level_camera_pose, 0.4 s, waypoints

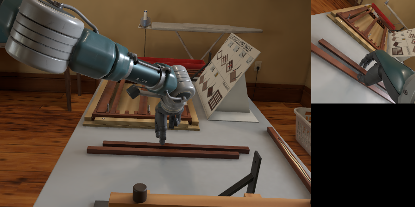R 37 413 759, -1 100 0, -7 0 100, 24, tips 15 28 124, 23 67 126, 7 67 125, -10 40 66, -21 39 60. Base. Camera 464, 2 38 93, 100 -5 0
R509603440499600500493500600024t500500500i500500500m500500500r500500500l500500500 B500500500

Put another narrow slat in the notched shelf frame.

R511605436500600499500501600024
